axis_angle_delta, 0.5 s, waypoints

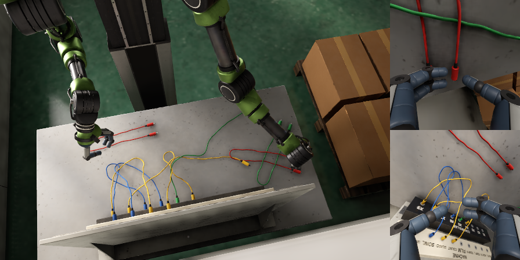R 314 -199 1060, 19 18 -96, -70 71 0, 24, tips 0 -21 129, 12 20 131, -12 21 131. L 445 587 872, 11 19 -98, -86 52 0, 24, tips 0 21 130, 12 -20 130, -12 -20 131. Base. Camera 737 67 2153, -37 7 -93, 19 98 0

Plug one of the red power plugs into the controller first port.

right position: 0.0 0.0 0.0; gripper: 2.4; thumb: 0.0 0.0 0.0; index: 0.0 0.1 0.0; middle: 0.0 0.0 0.0
left position: 0.0 -0.1 -2.2; rotation: 0.37 -0.92 -0.16 0.1; gripper: 2.4; thumb: 0.0 0.0 0.0; index: 0.0 0.0 0.0; middle: 0.0 0.0 0.0
base: 0.0 0.0 0.0
